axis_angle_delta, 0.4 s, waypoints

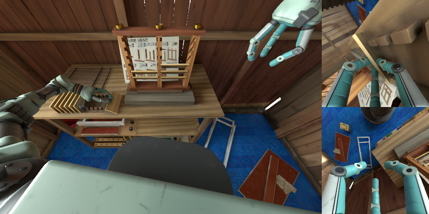R 486 -258 386, 0 -1 -100, 82 58 -1, 49, tips 0 -33 147, 28 16 147, -28 16 147. L 490 412 43, 15 -81 -57, -11 56 -82, 14, tips 0 11 149, 14 -10 147, -14 -9 148. Base. Camera 99 14 561, 60 10 -80, 16 -99 0

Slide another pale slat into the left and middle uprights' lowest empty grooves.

right position: 0.0 -0.1 0.0; gripper: 4.9; thumb: 0.0 -0.1 0.0; index: 0.0 -0.1 0.0; middle: 0.0 -0.1 0.0
left position: -0.1 -0.1 0.0; rotation: 0.78 -0.61 0.12 0.8; gripper: 0.0; thumb: 0.0 -1.2 -0.6; index: -0.2 0.8 -0.3; middle: 0.2 0.8 -0.3
base: 0.0 0.0 0.0
